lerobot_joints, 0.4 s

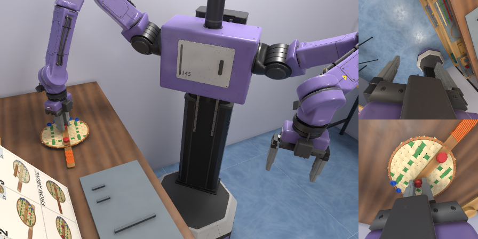R joints 157 32 -32 121 -21 -28 -100, 341 -473 37, 0 0 -100, 100 0 0, 21. L joints 151 53 32 105 -31 -95 60, 478 317 225, 0 0 -100, 0 -100 0, 94. Torso joints 714. Base. Camera 1048 184 712, -79 -22 -58, -31 95 6
{"right_j1.pos": 156.5, "right_j2.pos": 31.7, "right_j3.pos": -32.1, "right_j4.pos": 120.6, "right_j5.pos": -20.8, "right_j6.pos": -28.4, "right_j7.pos": -99.9, "right_grip.pos": 22, "left_j1.pos": 150.7, "left_j2.pos": 53.4, "left_j3.pos": 32.0, "left_j4.pos": 105.3, "left_j5.pos": -31.3, "left_j6.pos": -95.4, "left_j7.pos": 60.5, "left_grip.pos": 100, "t1.pos": 714.5, "forward.pos": 0.0, "left.pos": 0.0, "turn_left.pos": 0.0}

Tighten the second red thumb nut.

{"right_j1.pos": 154.8, "right_j2.pos": 29.8, "right_j3.pos": -32.2, "right_j4.pos": 120.5, "right_j5.pos": -15.8, "right_j6.pos": -27.2, "right_j7.pos": -92.6, "right_grip.pos": 0, "left_j1.pos": 150.6, "left_j2.pos": 53.4, "left_j3.pos": 32.0, "left_j4.pos": 105.2, "left_j5.pos": -31.3, "left_j6.pos": -95.4, "left_j7.pos": 60.4, "left_grip.pos": 100, "t1.pos": 714.5, "forward.pos": 0.0, "left.pos": 0.0, "turn_left.pos": 0.0}
